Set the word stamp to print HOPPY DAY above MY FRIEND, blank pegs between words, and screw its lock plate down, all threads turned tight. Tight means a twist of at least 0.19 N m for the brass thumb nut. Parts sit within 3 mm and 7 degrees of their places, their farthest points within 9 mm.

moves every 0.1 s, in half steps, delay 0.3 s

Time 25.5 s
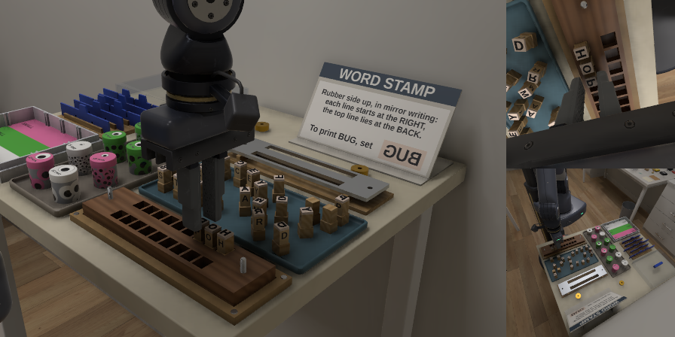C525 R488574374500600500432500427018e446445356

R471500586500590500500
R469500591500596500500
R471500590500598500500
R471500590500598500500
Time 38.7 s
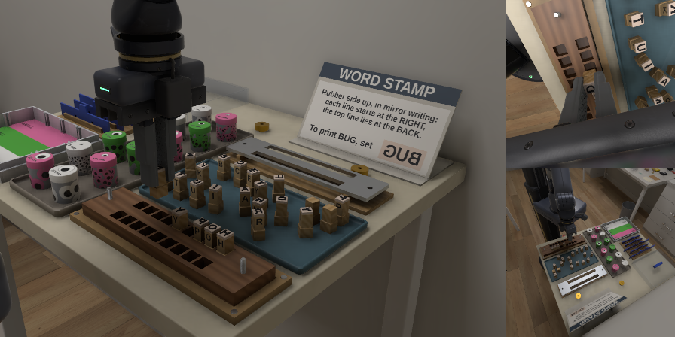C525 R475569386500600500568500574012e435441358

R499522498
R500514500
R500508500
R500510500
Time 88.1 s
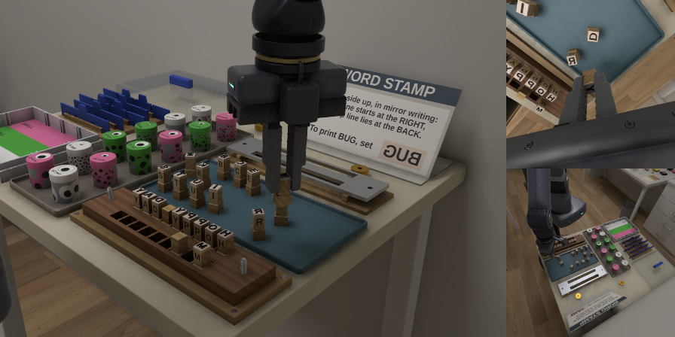C525 R507568378500600500594500534012e454449358

R436504461500458500500
R460506476500474500500
R482508489498488501500
R493504494
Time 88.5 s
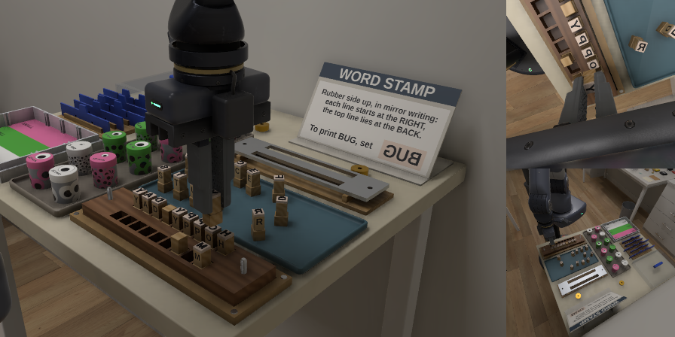C525 R489568367500600500574500568012e442442352

hold
hold
hold
hold
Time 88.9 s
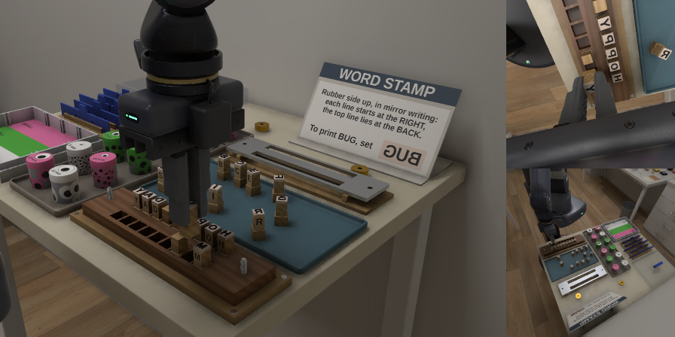C525 R486569365500600499568500574012e439441350

hold
R501500502
hold
R500500500
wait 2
R500516500
R500530500
R499528498
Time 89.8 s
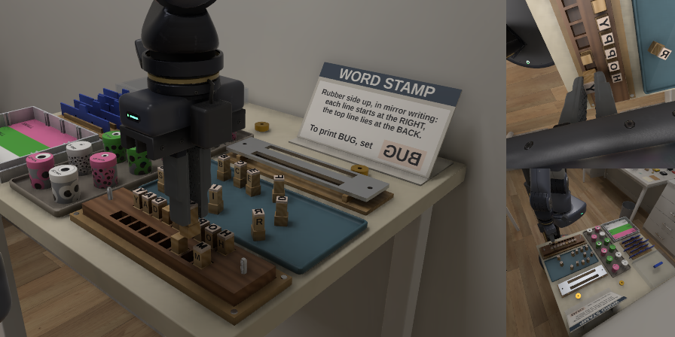C525 R486569365500600499568500573012e439441350

R499520498
R498514501
R498510501
R500510500
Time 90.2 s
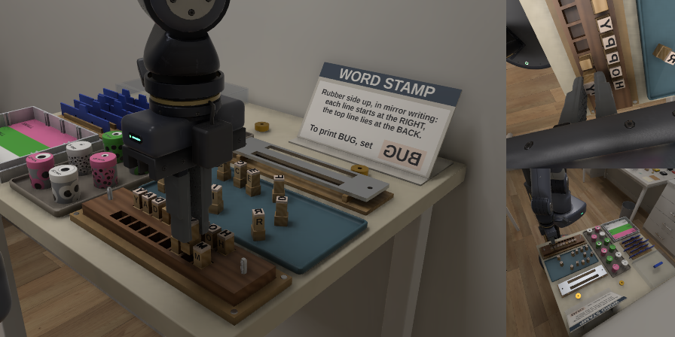C525 R486574365500600499568500573012e444443352

R500512500
R500514500
R499514498
hold
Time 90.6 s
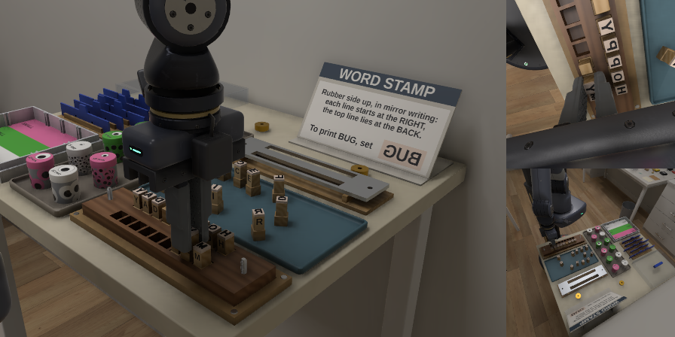C525 R486577365500600499568500573012e446444353

hold
hold
R500500500500500500510
R500500500500500500507
hold
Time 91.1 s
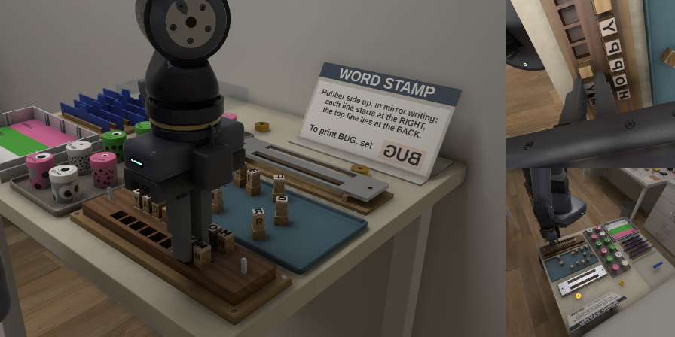C525 R486579365500600499568500573012e449445353

hold
R498488501
R498466501
R503456505500502500500
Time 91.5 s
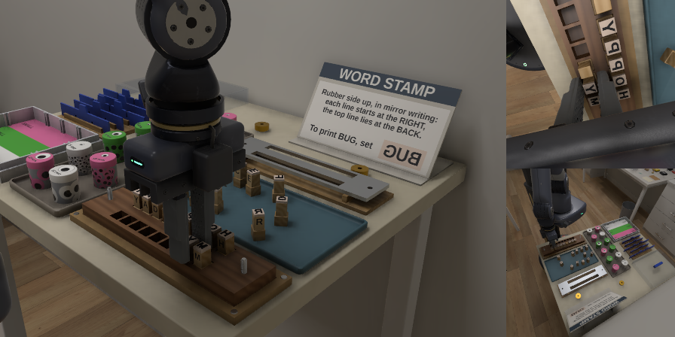C525 R486579365500600499568500573019e449446353

R508466512500508500500
R519482531500518500500
R535494557500534500500
R545500574500544500500
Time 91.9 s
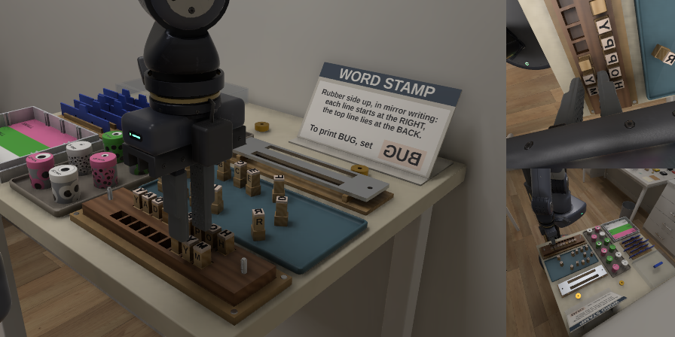C525 R486572366500600499569500572019e443443352

R548500581500548500500
R550500585502550499500
R550500585502552499500
R548502581500552500500
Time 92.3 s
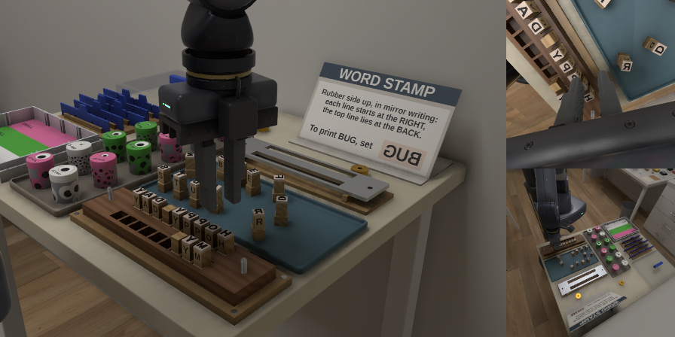C525 R494571378500600499586500552019e446445356

R548504579500548500500
R538508564502538499500
R522512538502524499500
R510510517500512500500
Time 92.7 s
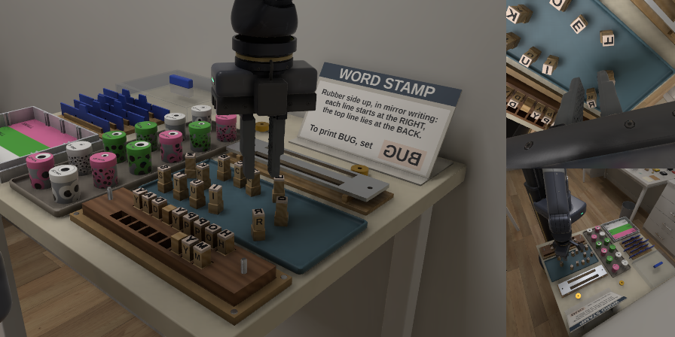C525 R505571397500600499599501515019e454451366

R503504505
R500500500
R499498498502500499500
hold
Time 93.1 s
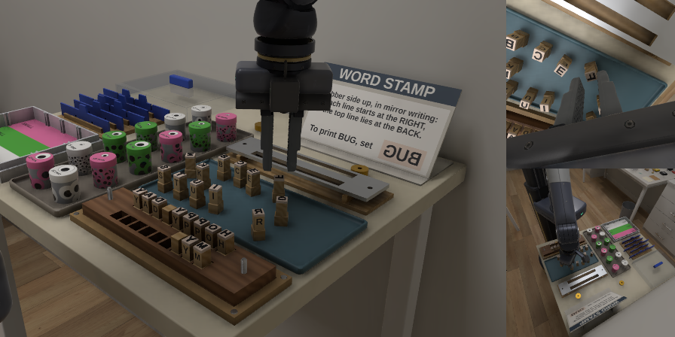C525 R510574405499600499600501499019e459456372

hold
hold
hold
hold
hold
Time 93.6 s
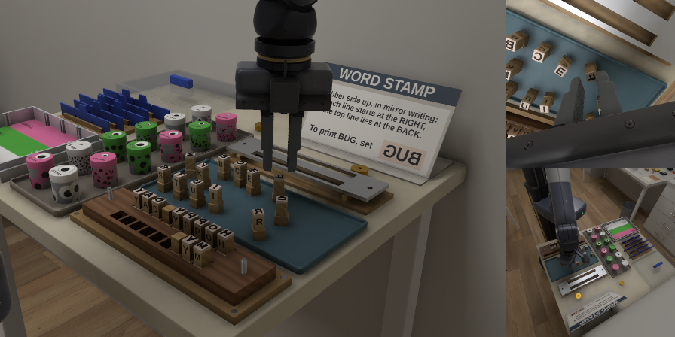C525 R510574405500600500600500499019e459456372

R499514498
R499528498
R499532498
R497526499
R497514499
hold
R499500498
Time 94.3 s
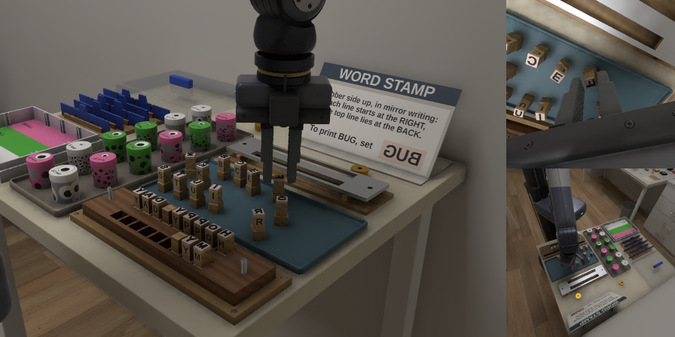C525 R510579405500600500600500499019e461458373

hold
R499498498500502500490
hold
hold
R500500500
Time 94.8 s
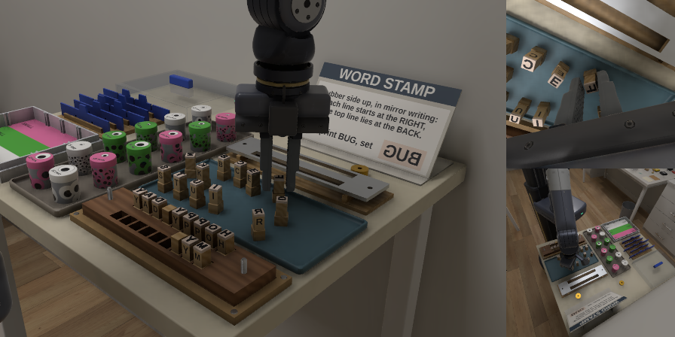C525 R510581405500600500600500499019e462459374

R500494500
R500470500
R499444498500498500500
R492442493500494500500
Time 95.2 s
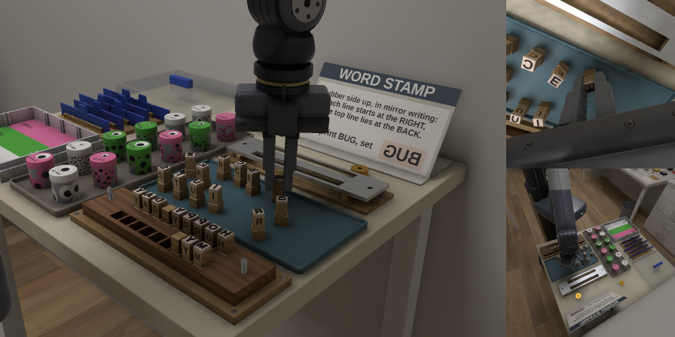C525 R510581405500600500600500498012e462459374

R483454482500488500500
R465474461500474500500
R449488442500460500500
R440496431500452500500
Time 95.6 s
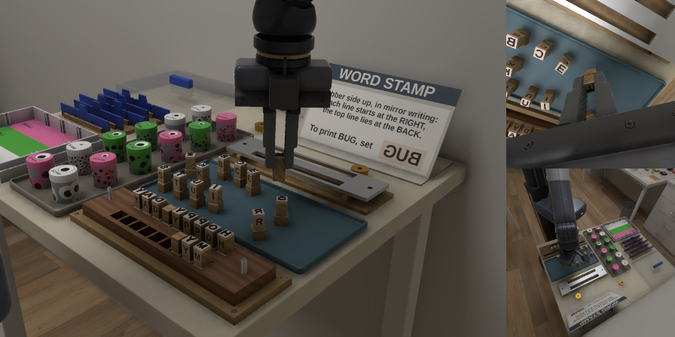C525 R509571404500600500600500500012e457455371

R436498428500450500500
R433498427500448500500
R433498427500448500500
R437500430498450501500
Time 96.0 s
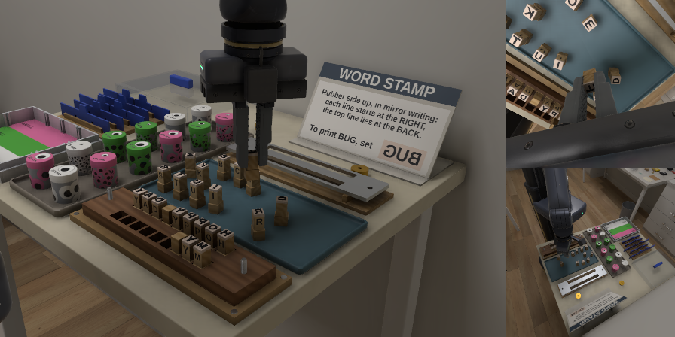C525 R499568393500600500596500527012e449448363

R444502436498456501500
R462506456501470502500
R478508475501482502500
R491506491
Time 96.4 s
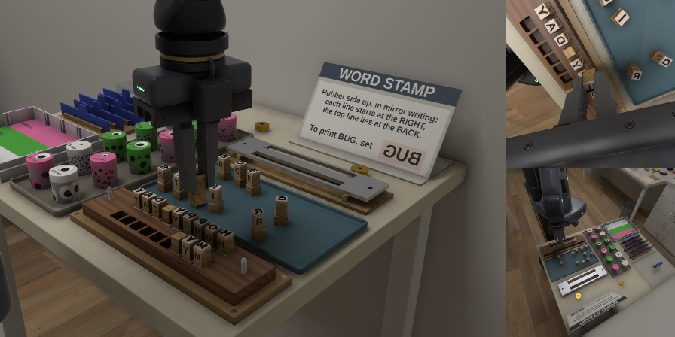C525 R485568377500600500579500562012e439442355

R497502497498498501500
hold
hold
hold
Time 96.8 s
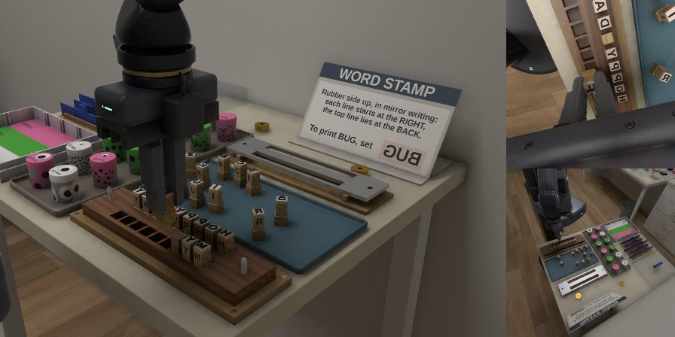C525 R479569371500600500568500573012e436440352

R502514499
R502528499
R500530500
R500520500
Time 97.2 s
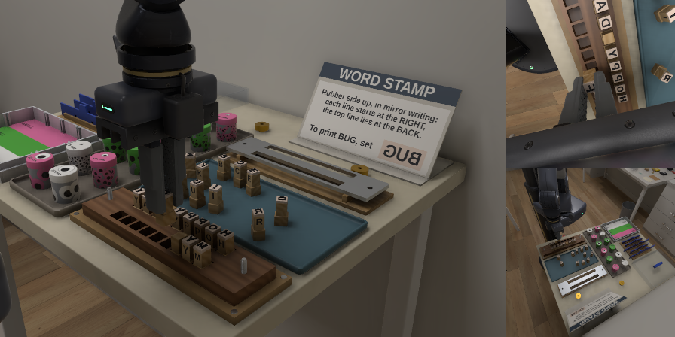C525 R479569371500600500568500574012e436441352

R500514500
R500510500
R500510500
R500512500
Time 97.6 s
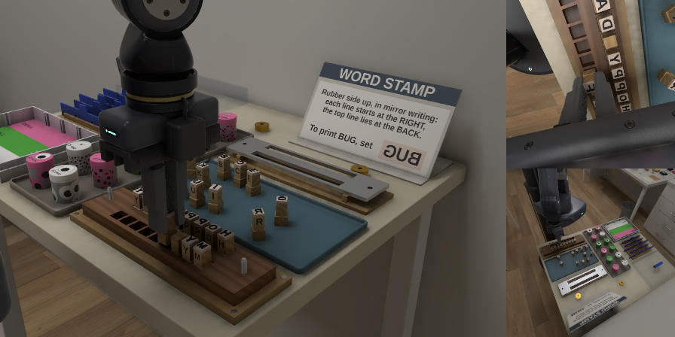C525 R479575371499600500568501574012e441443354

R500514500
R500512500
R499508498
hold
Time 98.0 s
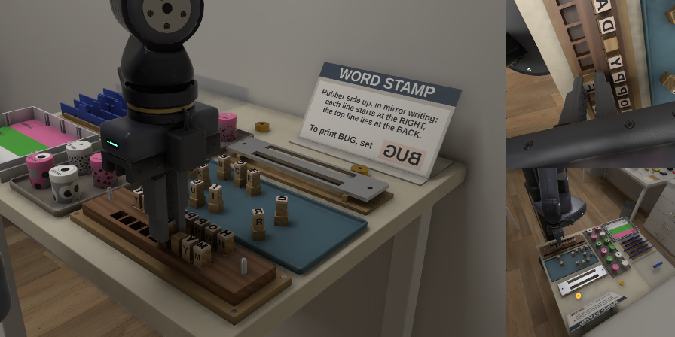C525 R479578371499600500568500574012e444444355

hold
R500500500500500500510
R500500500500500500507
hold
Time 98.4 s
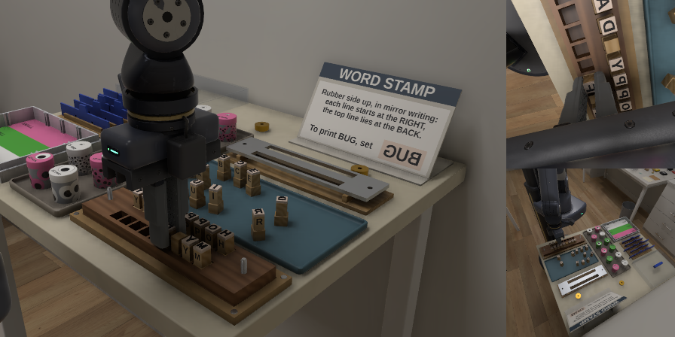C525 R479579371500600500568500574012e445445356

hold
R500496500
R500476500
R500458500500498500500
R509462505500488500500
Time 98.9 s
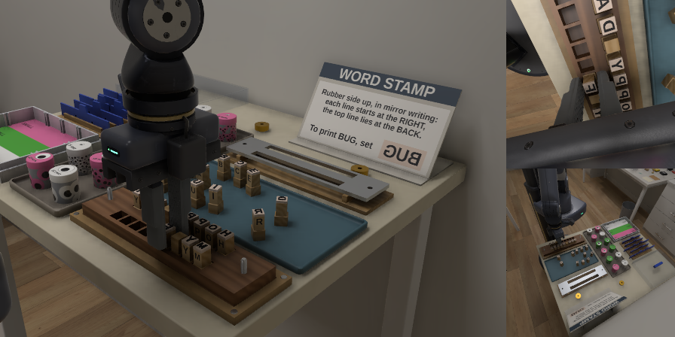C525 R479579371499600500568500574019e446445356

R523476511500474500500
R550488523500446500500
R573496535500420500500
R582502539500408500500
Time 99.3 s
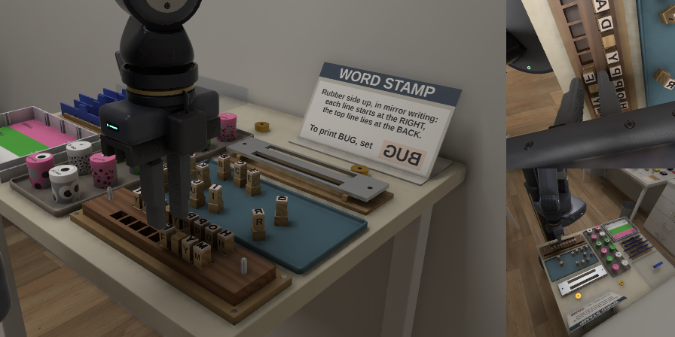C525 R480573371500600500565500576019e440442354

R579506538502410499500
R557512529502436499500
R534514515500462500500
R513508505500482500500
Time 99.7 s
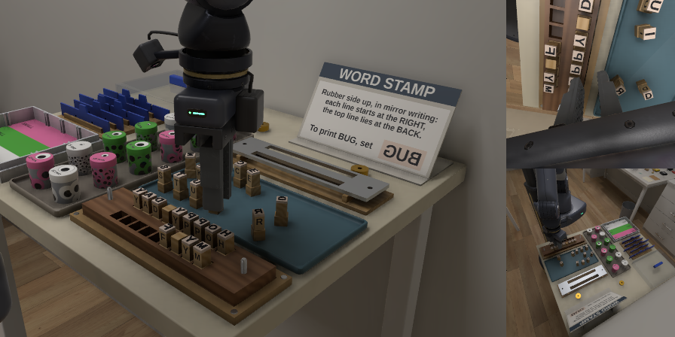C525 R494571378500600499516501599019e447445357

hold
hold
hold
R500514500
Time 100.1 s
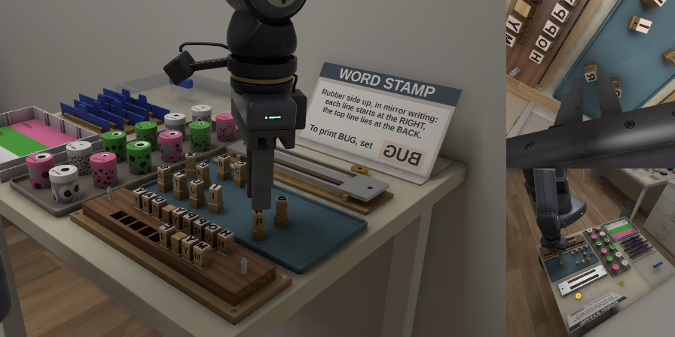C525 R503574382499600500482500598019e454450360

R500530500
R499532498
R497526499
R497514499
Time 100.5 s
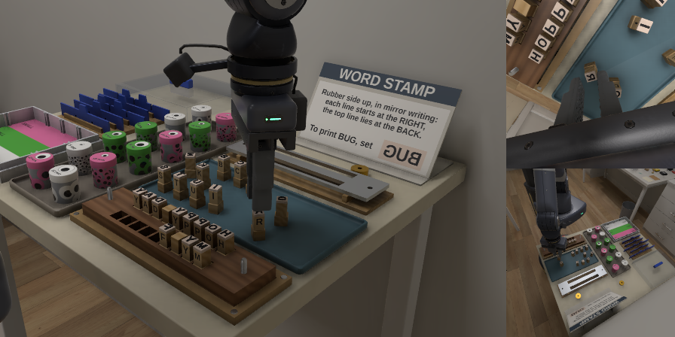C525 R503575382500600500482500598019e455450361

hold
R500500500
hold
R500498500500500500490
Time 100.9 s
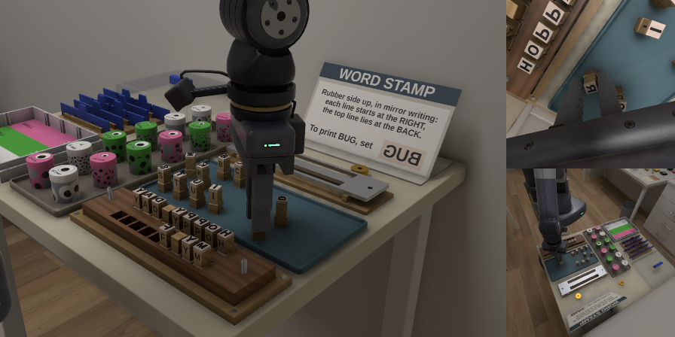C525 R503581382500600500482500598019e459453362

hold
hold
hold
R499494498
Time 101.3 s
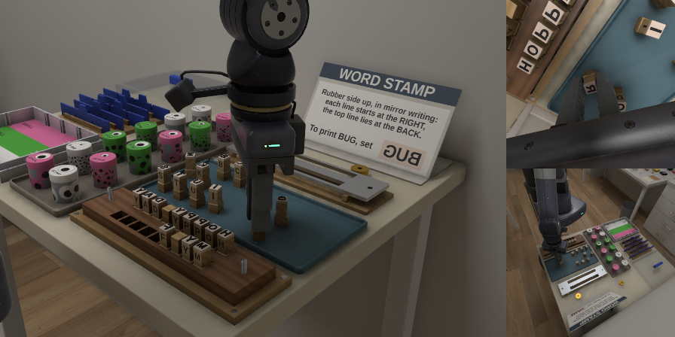C525 R503581382500600500482500598013e459453362

R500470500
R497444499500502500500
R488440497500512500500
R472454491500526500500
R443474482500554500500
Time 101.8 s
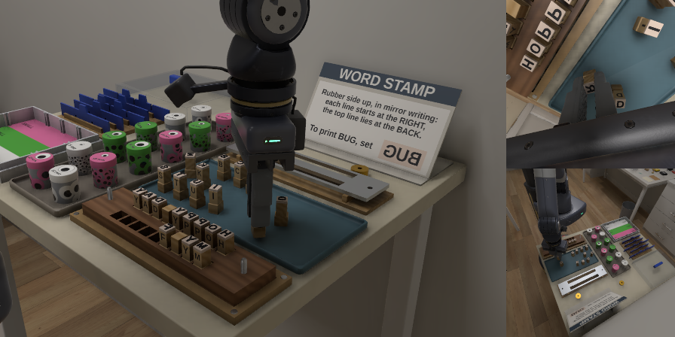C525 R503578382500600500482500598012e457451362

R416488475500580500500
R403498472500592500500
R405502471498590501500
R434506480498566501500
